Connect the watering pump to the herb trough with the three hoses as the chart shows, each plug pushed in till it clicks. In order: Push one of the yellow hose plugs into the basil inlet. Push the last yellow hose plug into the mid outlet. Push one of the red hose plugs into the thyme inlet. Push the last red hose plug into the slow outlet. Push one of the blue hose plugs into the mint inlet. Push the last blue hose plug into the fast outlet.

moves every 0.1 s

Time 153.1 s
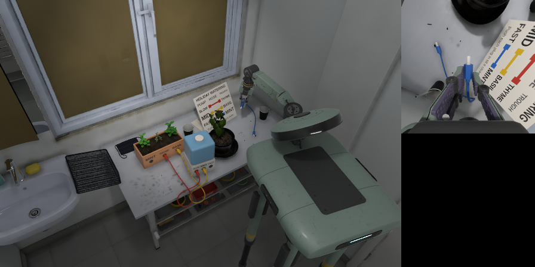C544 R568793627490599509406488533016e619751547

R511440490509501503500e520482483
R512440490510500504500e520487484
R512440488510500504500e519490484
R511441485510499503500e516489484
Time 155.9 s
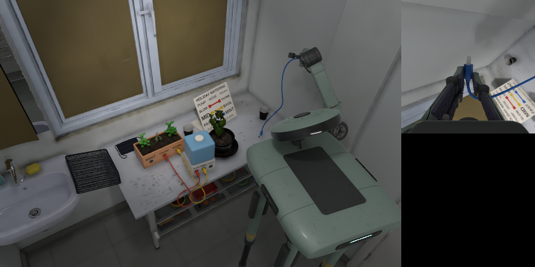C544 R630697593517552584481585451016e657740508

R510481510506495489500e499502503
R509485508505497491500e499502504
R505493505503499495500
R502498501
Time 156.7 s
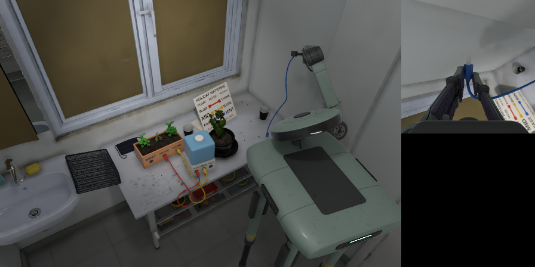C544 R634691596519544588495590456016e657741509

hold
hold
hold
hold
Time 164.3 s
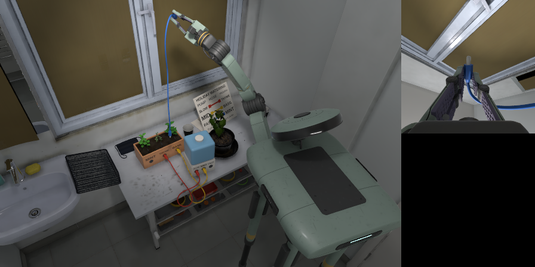C544 R470633564424470557443574463016e565728538

R445523496499492492500e468506492
R450525495501493491500e475503492
R453528494502493489500e478504493
R458532494503494487500e477508494
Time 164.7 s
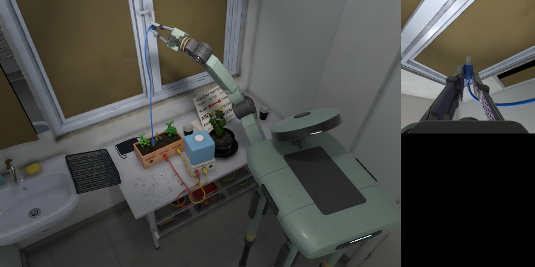C544 R448645562414481548459582460016e552731535

R463534494504495486500e477511495
R467536492505495485500e482510495
R470538491506495484500
R473541491507495484500
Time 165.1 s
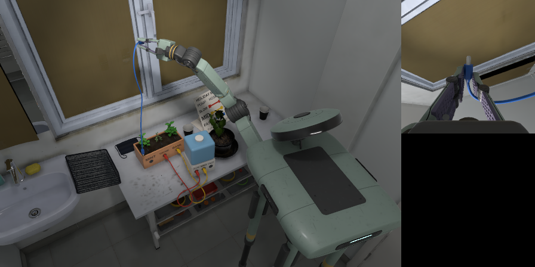C544 R433661558409497541482592465016e544734533

R476542491507495483500
R479543490508494482500
R482543490509494482500
R487540491508494483500
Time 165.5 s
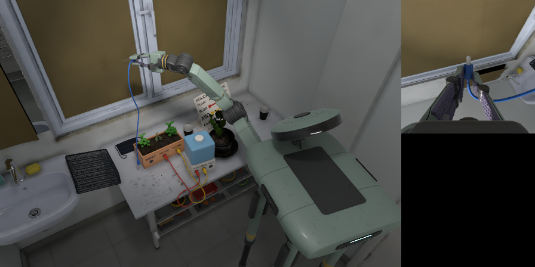C544 R424680554407517534509597477016e541737533

R491536491507495484500e493505499
R495530492506496487500e495505500
R497527493506496488500e497504500
R499525495505496489500
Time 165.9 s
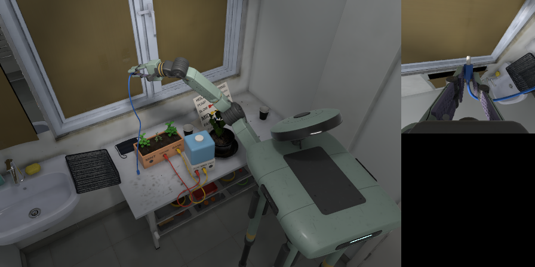C544 R422692551410530531527595487016e540739533

R498525494505496489500
R498525494505496489500
R499522494504495490500
R499516496503496492500
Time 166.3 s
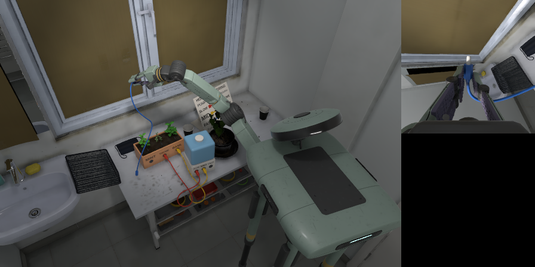C544 R422703548414543527544590497016e539740533

R499511498502498495500
R500505498
hold
hold
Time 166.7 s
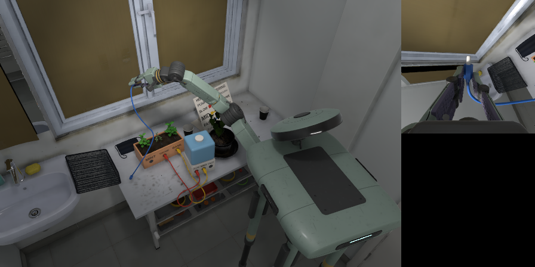C544 R421705547415545527546589498016e539741533

hold
hold
hold
hold
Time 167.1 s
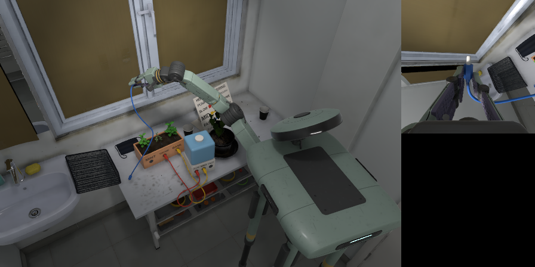C544 R421705547415545527546589498016e539741533

hold
hold
hold
hold
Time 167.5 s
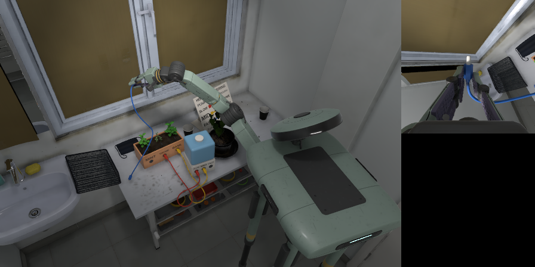C544 R421705547415545527546589498016e539741533

hold
hold
hold
hold
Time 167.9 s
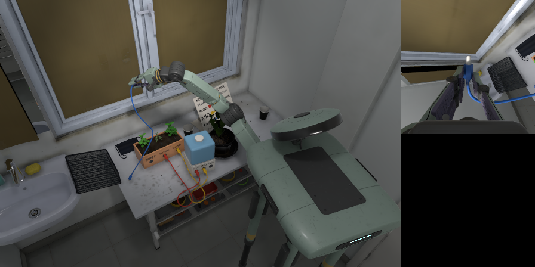C544 R421705547415545527546589498016e539741533

hold
hold
hold
hold
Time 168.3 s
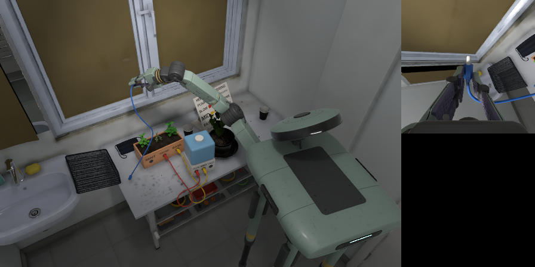C544 R421705547415545527546589498016e539741533

hold
hold
hold
hold
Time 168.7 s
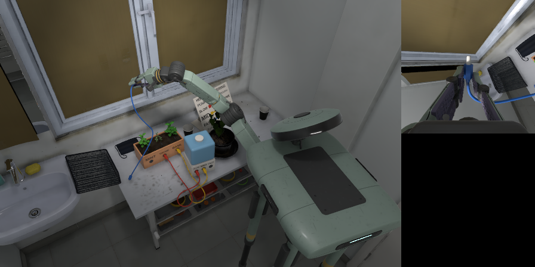C544 R421705547415545527546589498016e539741533

hold
hold
hold
R510497503503499497500
R522493507506498494500
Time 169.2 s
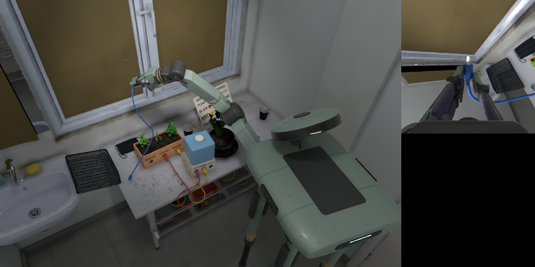C544 R424705548416547528549587502016e539740533

R535487511509498492500
R542486512511497489500e515490503
R540492506510496488500e509495503
R533501497508496487500e508495502
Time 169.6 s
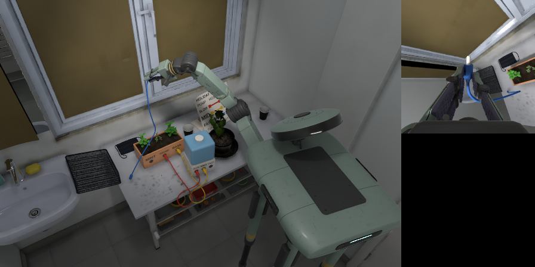C544 R441700552422554531561578517016e546737536

R522514482505495486500e505496500
R514525467502494485500e499500499
R505534457499495485500
R498540451497495485500
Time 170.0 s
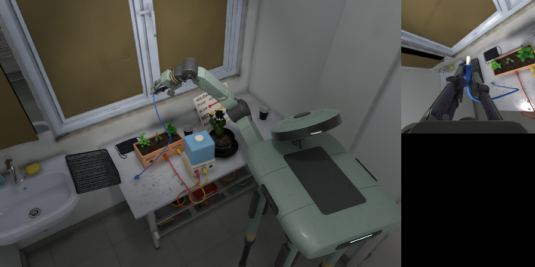C544 R446712537432569527574563524016e547737536

R493543448495495486500
R490542450494495488500
R489544452494495488500
R489547455495495488500
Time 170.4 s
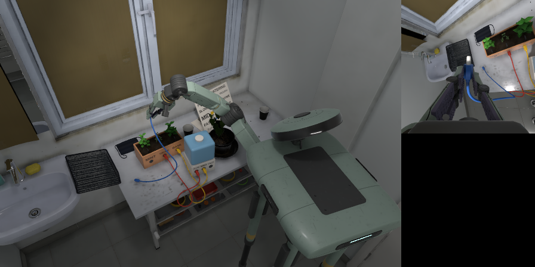C544 R443728518443580518582552525016e538741533

R490549461496495489500
R491552466496494489500
R491555476498493489500
R491559485500492488500
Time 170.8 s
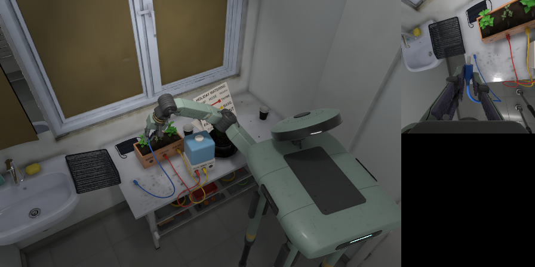C544 R438751503456589510587539531016e530749531

R493558499501492489500
R494558509502492491500e500518508
R495554514503492492500e505511509
R497547515503493493500
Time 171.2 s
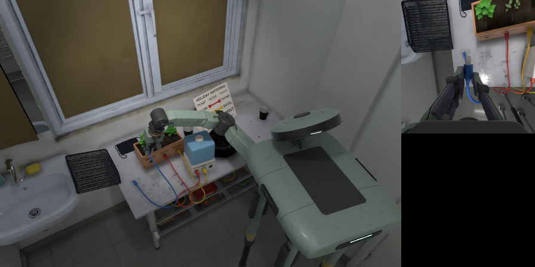C544 R435779506470595509587523543016e529757534

R498534510502495495500
R498522507501497497500
R499510503500498498500
hold
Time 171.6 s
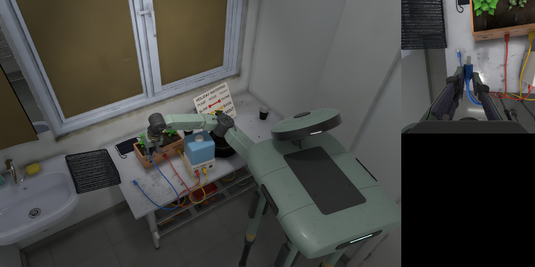C544 R435787509474596509586519548016e529761535

hold
hold
hold
hold
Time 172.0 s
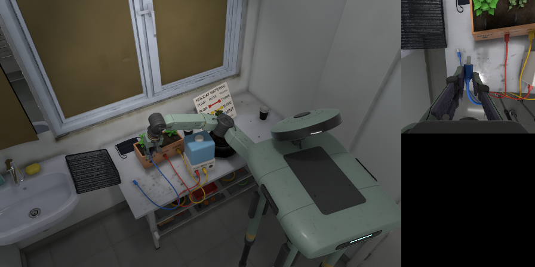C544 R435787509474596509586519548016e529761535

Re505487500
Re510474499
Re511470497
Re511470495
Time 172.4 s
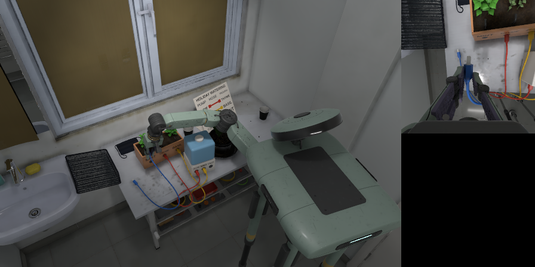C544 R435787509474596509586519547016e532752534

Re510470493
Re510471491
Re507478492
hold
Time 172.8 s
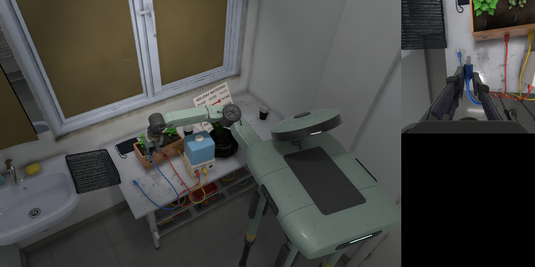C544 R435787509474596509586519547016e536740531

hold
R500502501
R502510503501499499500e499509505
R505521507501499497500e497521511
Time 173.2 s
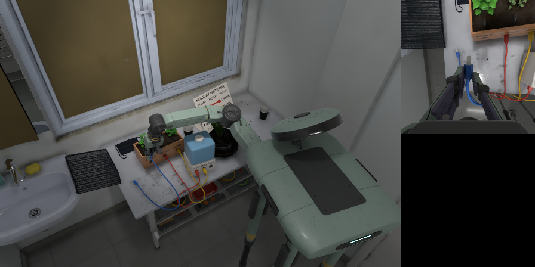C544 R435790510475596509586518548016e536741532

R507534512500498495500e496534516
R508544516500497494500e497534515
R508551519501496493500
R506551520501496492500
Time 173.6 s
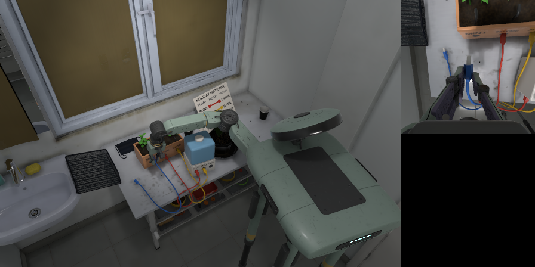C544 R438807516483598509585510552016e535755538

R501552521501496492500
R495550521500497493500
R493545518500497495500
R493539515500498497500
